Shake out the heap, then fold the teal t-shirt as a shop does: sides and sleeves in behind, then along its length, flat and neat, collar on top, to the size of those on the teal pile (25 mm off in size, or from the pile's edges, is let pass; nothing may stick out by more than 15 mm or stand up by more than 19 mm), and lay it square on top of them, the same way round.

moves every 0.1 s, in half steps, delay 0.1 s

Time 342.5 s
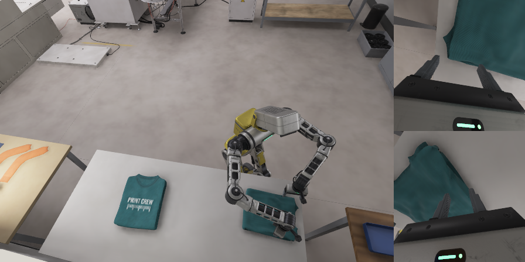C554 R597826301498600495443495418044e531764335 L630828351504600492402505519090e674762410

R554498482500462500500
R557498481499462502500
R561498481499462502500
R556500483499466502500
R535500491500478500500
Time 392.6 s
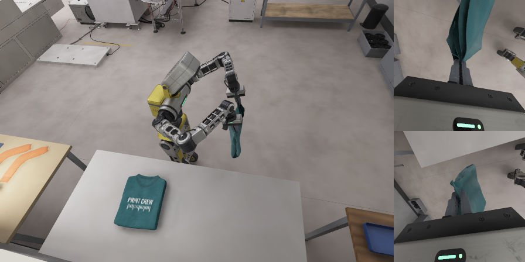C554 R541750425530595493407531521008e472709383 L552745477530595494406531518004e531709553

L499500498500502500500 B494501441
B493501436
R500500500500502500500 B493501432
B493500429
B492500426
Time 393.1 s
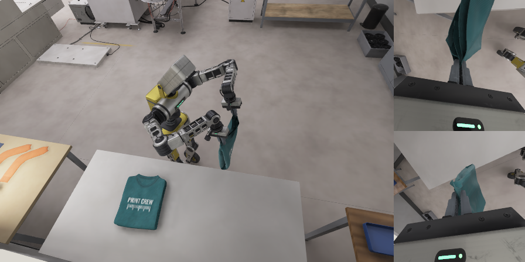C554 R518749403528595486415531543008e443709379 L542745452528595487413531540004e539709530

B492500422
R497498500 B491501420
B491501418
B491501416
B491501415
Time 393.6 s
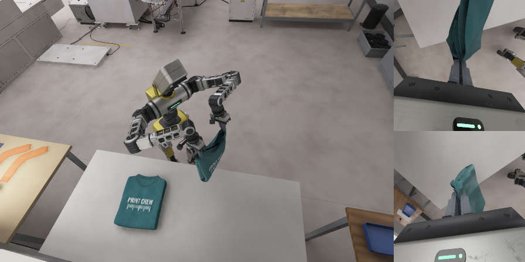C554 R484749384522595478432531566007e405709383 L521745424523595480429531564004e542709500

B491501415
L499498502 B491500415
B492500416
B492501417
L500500500 B491501419
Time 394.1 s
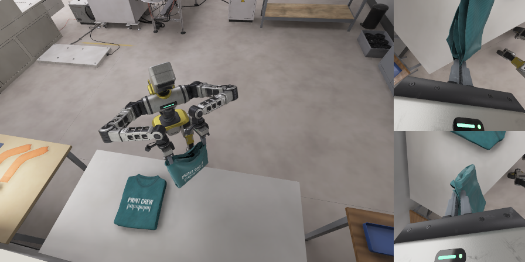C554 R443749376514595472456531584007e368709400 L490744402515595473453531583004e534708468

B491501421
B492501423
B493500426
B493500430
B493500434
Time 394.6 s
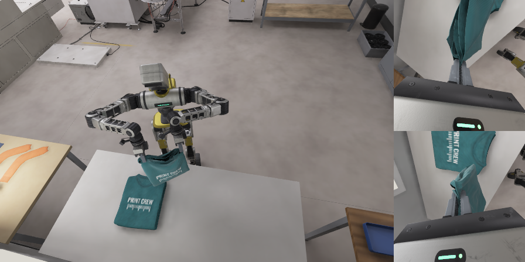C554 R405749381505595469482531593007e340709426 L458745392507595470479531593004e519708441

B493501438
R502500500 B494501443
L502500500 B495500449
R502500500 B495500454
B496500460
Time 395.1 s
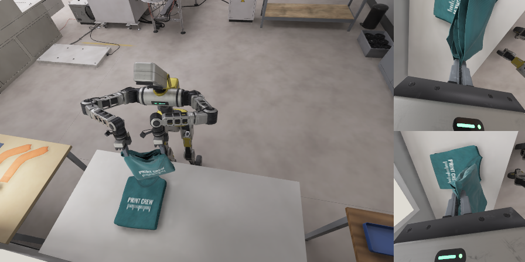C554 R379749391499595469503531595007e324709450 L432745390500595469499531595004e502709425

B496500466
B497500472
R502500500 L502500500 B498500478
B499500484
R501500498 B499500491
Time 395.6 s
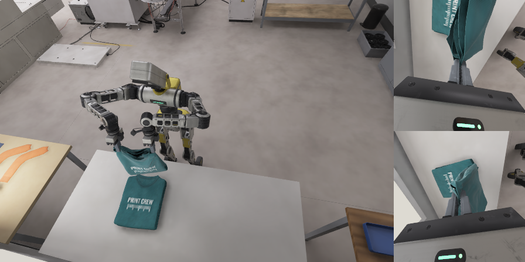C554 R366749398495595469514531594007e318709464 L420744392497595469510531595004e492709418

L502500499 B502500497
B513500500
B529500501
B543500500
R498504492 B548500500
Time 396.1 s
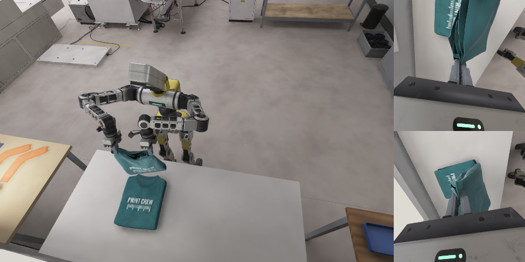C554 R364749392495595469514531594007e316709460 L417744385496595469511531594004e489709412

L499500498 B545500500
B535500500
L501496504498500501500 B519500500
hold
hold
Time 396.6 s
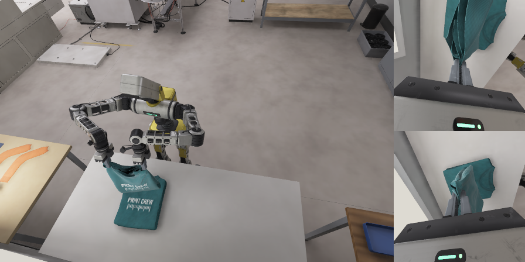C554 R358750372495595470514531594007e311709440 L412745365497595470510531595004e484709392

hold
hold
hold
hold
hold
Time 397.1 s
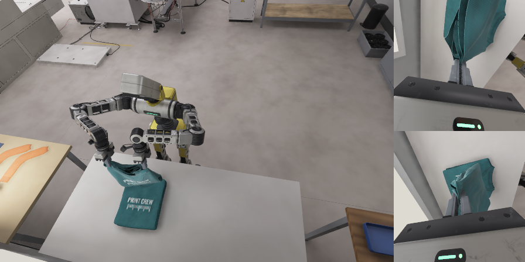C554 R359750374495595469514531594007e311709441 L412744367496595469510531594004e484709393

hold
hold
hold
hold
hold
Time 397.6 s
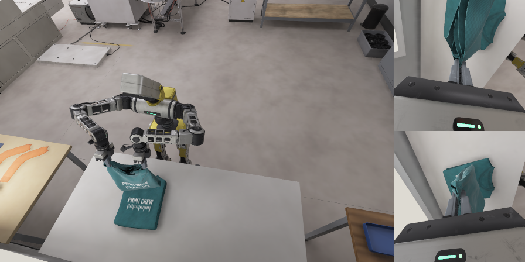C554 R359749374495595469514531594007e311709441 L412744367496595469510531594004e484709393

hold
hold
hold
hold
hold
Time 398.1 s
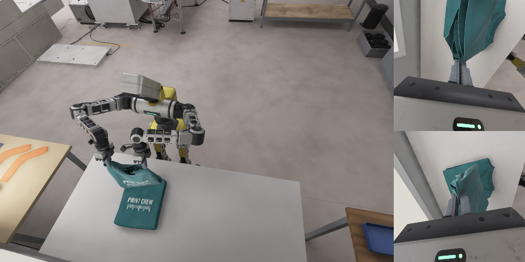C554 R359749374495595469514531594007e311709441 L412744367496595469510531594004e484709393

hold
hold
hold
hold
hold
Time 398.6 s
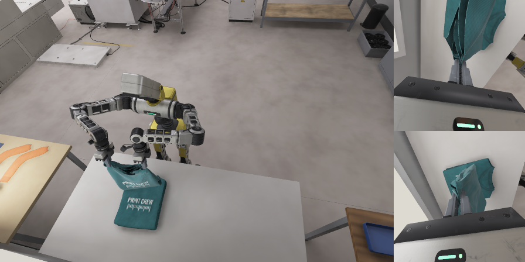C554 R359749374495595469514531594007e311709441 L412744367496595469510531594004e484709393

hold
hold
hold
hold
hold
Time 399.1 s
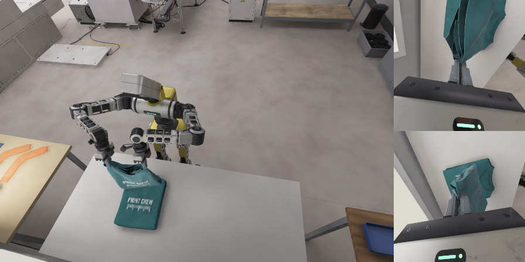C554 R359749374495595469514531594007e311709441 L412744367496595469510531594004e484709393

hold
hold
hold
hold
hold
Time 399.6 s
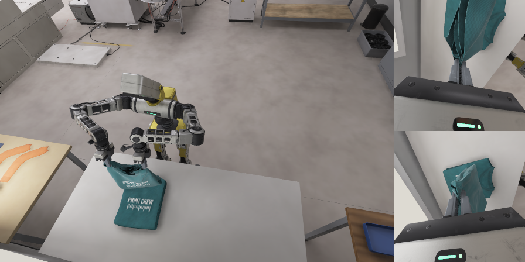C554 R359749374495595469514531594007e311709441 L412744367496595469510531594004e484709393

hold
hold
R499502488498500501500 L499502488498500501500
R497502476496502501500 L499504473496502501500
R497504468494502502500 L498506463494502502500
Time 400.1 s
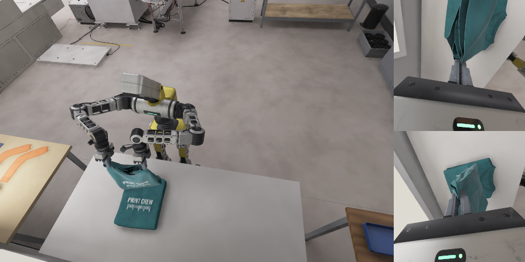C554 R359750372495595469514532594007e311709441 L412745365496595468510532594004e484709392

R496504464492502502500 L496506457492502500500
R497504459492502500500 L495506454492502500500
R496504457492502500500 L495506452492504500500
R495504454490502503500 L494508448490504503500
R495504452490502503500 L494508443490504503500
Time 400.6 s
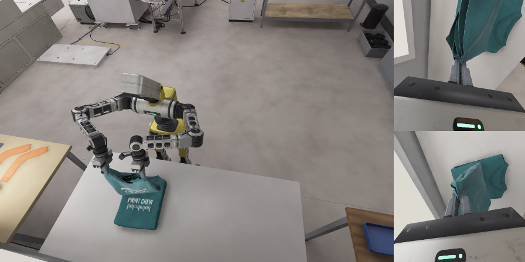C554 R358751360492592462516539591007e315711436 L411747351494592461512539591004e482712391

R494506450490502503500 L494508441490502501500
R496506447490504501500 L493508440488502501500
R495506445488504501500 L493508440488504503500
R495504445488502503500 L495508439488504503500
R497506445488502503500 L493510438488504501500
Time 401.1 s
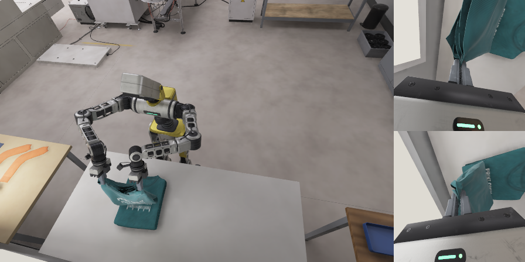C554 R356753347490588454517547587007e320712431 L409749337492588454514547587004e479714389

R494506443488504501500 L493510438488504501500
R493506446488504501500 L495508437488502501500
R496504447490502503500 L495508439488502503500
R496504447490502503500 L494506441490504503500
R496506449490502503500 L494508443490504501500
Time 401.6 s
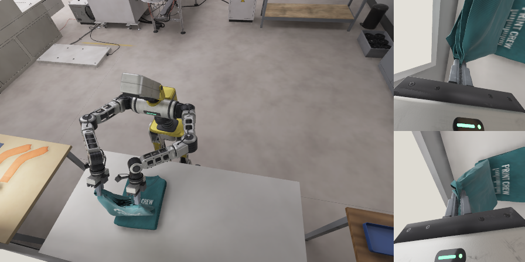C554 R355754332487584447518555582007e327716425 L408751320489583446515555582004e474718388

R495504454490502503500 L493508446490502501500
R496502455490502501500 L494506450490502503500
R497504459490502501500 L496504455490502503500
R498504463492502502500 L496504457490502501500
R497502468492502502500 L495504462492502500500
